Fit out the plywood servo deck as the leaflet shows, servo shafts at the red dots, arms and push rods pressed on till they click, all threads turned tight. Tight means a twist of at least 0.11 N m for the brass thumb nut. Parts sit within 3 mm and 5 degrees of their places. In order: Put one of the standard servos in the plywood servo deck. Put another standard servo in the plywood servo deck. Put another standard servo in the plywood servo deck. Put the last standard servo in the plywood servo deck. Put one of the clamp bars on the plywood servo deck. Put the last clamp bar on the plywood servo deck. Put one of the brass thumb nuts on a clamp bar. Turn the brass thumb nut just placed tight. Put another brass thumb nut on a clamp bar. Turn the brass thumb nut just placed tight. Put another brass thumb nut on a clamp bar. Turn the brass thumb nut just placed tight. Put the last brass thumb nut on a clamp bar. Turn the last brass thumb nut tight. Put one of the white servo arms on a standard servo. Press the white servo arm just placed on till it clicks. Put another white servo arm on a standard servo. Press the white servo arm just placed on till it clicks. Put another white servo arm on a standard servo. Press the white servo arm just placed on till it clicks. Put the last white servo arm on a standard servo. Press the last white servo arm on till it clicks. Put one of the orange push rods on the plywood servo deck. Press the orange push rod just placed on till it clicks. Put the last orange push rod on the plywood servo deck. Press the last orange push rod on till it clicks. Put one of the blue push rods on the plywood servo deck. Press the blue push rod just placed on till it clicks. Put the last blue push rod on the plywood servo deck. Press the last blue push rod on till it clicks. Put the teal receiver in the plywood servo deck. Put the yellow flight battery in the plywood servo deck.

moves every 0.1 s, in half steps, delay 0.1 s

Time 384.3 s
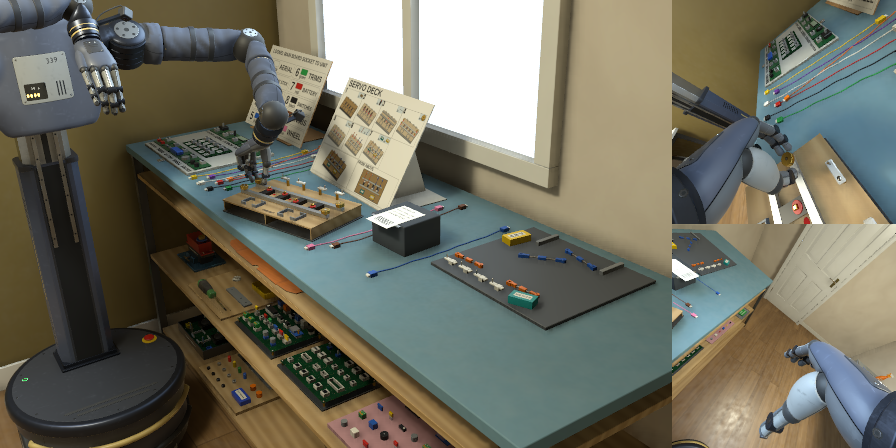C523 R379590650500600499553500415096t515488623i521606624m504606625r487607622l472604602e302542622 L445666732500600500577500436025t515474625i524433625m506433625r490460566l478461559e440585778

L500498500498398499500
L501498503498398499500
L501500503498398499500
L498500503498398499500
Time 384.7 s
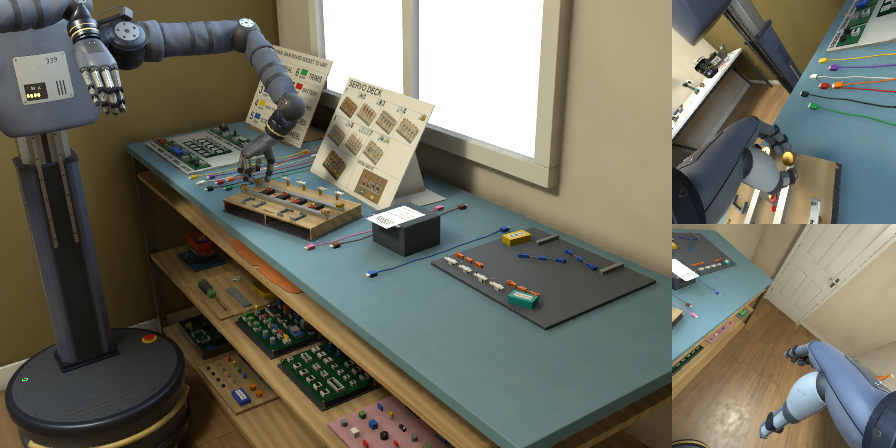C523 R379590651500600499553500415096t515488623i521606624m504606625r487607622l472604602e302542622 L445666732501600501600499507025t515474625i524433625m506433625r490460566l479461559e437579786

L496500502497398501500
L499500502497398501500e466452548
L499500502498398499500
L497500501498402499500
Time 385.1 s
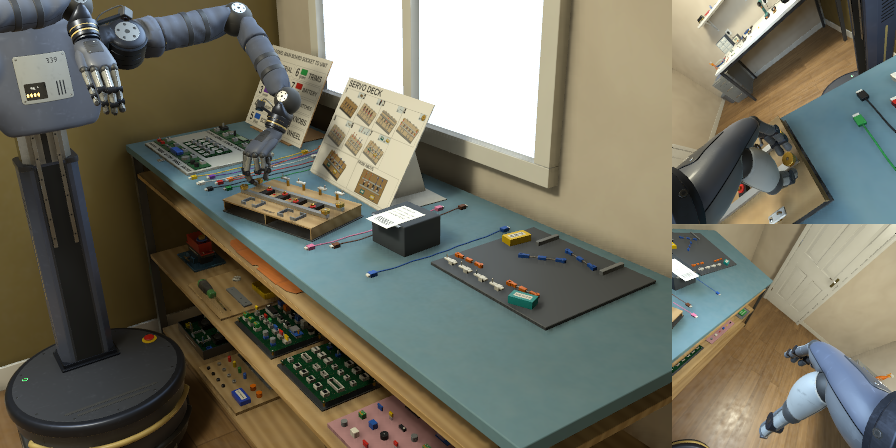C523 R379590650500600499553500415096t515488623i521606624m504606625r487607622l472604602e302542622 L445666732500600500567500574025t515474625i524433625m506433625r490460566l479461559e431569796

L496502502500426500500
L497502501500454500500
L496500500499478497500
L497500501
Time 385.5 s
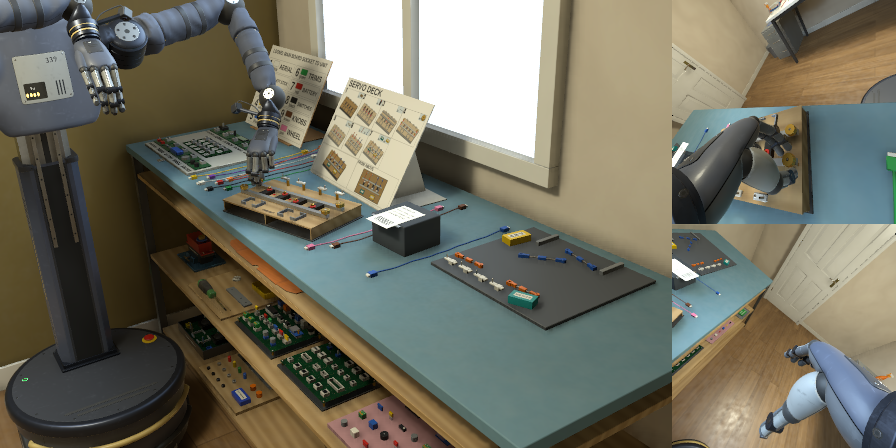C523 R379590651500600499553500415096t515488623i521606624m504606625r487607622l472604602e302542621 L445666732499600500525500597025t515474625i524433625m506433625r490460566l479461559e426562801

hold
hold
L498500499500502500500t500495500i500503500m500504500
L498500499500504500500t500494500i500504500m500505500
Li500504500m500505500
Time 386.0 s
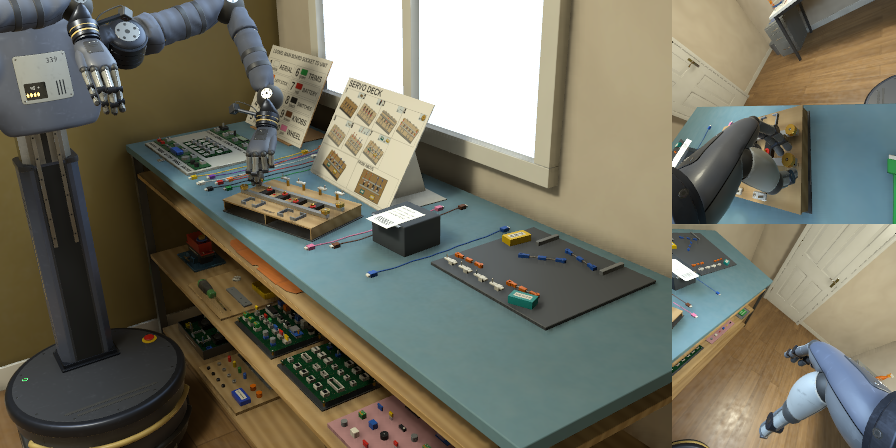C523 R379590651500600499553500415096t515488623i521606624m504606625r487607622l472604602e302542621 L445666732500600500524500597024t515473625i524434625m506434625r490460566l479461559e425561802

L500500500500504500500t499500500i500504500m500505500
Li500504500m500505500
L501500498500504500500i500504500m500500499
L500500500i500505500m500499499
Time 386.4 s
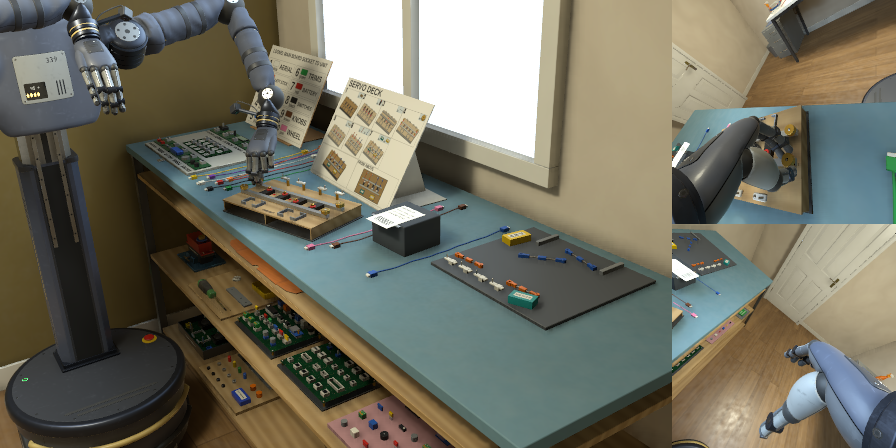C523 R379590651500600499553500415096t515488623i521606624m504606625r487607622l472604602e302542622 L445666732500600500527500596017t515471625i524439625m506439626r490460566l479461559e426561801

L500500500500504500500t501491498i499502499m500503499r500500499
L500500500500510500500t501485496i499504498m500507498r500500497l500500497
L500500500500522500500t501489497i499502498m500505499
L500500500500554500500t501488496i499504498m500505498r500500497
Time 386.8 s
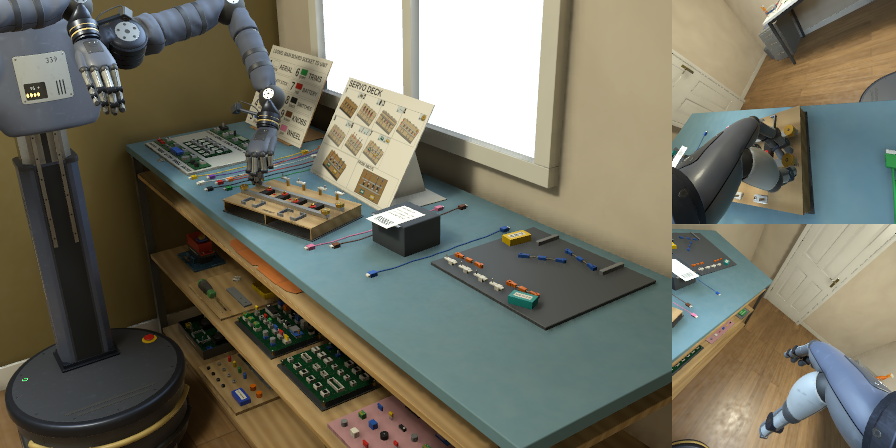C523 R379590651500600499553500415096t515488623i521606624m504606625r487607622l472604602e302542622 L445666732500600500530500596015t515470625i524440626m506439625r490460566l479461559e426562801

L498500499500586500500t501487496i499506498m499506498r500500497l501499498
L498498499502602501500t500487496i499507498l501499498
L500498500502604501500t500485495i499508498m500507497r500500497l500499498
L500500500502604501500t500483495m500507497r500500497l500500498
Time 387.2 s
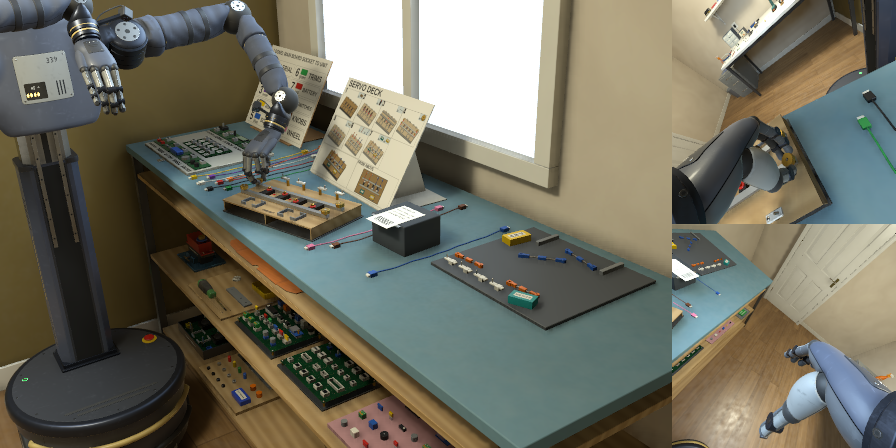C523 R379590651500600499553500415096t515488623i521606624m504606625r487607622l472604602e302542622 L445666732501600500576500565014t516469624i524439625m506441625r490460562l479460555e431569796

L500498500500604500500t500481494i499510497m500508496l500500498
L499498502501602498500t500482494r500499497l500499498
L499500502503602499500l500499498
L499500502503604499500
